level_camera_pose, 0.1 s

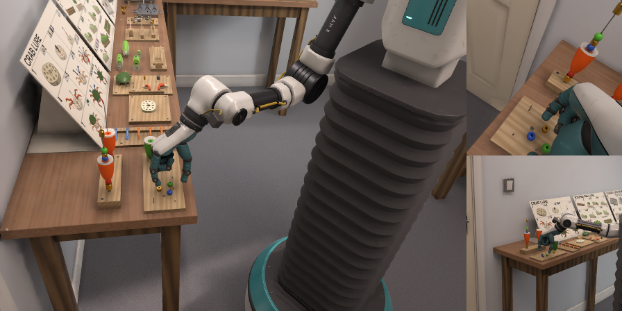R -86 639 690, 8 97 -25, -95 0 -32, 29, tips 15 16 125, 15 78 125, 6 44 74, -10 40 66, -21 40 59. Base. Camera 691, 6 62 78, 100 -10 0
R479660423508597475405500468029t500500500i500500500m500500500r500500500l500500500 B500500500

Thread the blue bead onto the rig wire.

R479660423508597475405500468028t500503500i500497500
